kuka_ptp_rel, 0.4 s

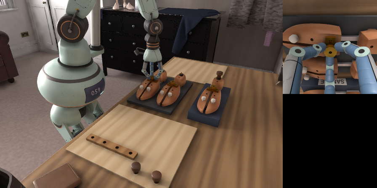R joints -32 22 133 -13 19 -16, 281 189 92, 0 0 -100, 50 87 0, 21, tips 0 -17 146, 16 10 146, -17 10 146. Torso joints 281. Base. Camera 701 -684 538, -42 76 -49, 88 48 0

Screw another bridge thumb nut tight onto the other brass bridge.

PTP_REL {A1 -0.43, A2 0.00, A3 -0.24, A4 -0.85, A5 0.44, A6 49.19}
GRIP(6.2)
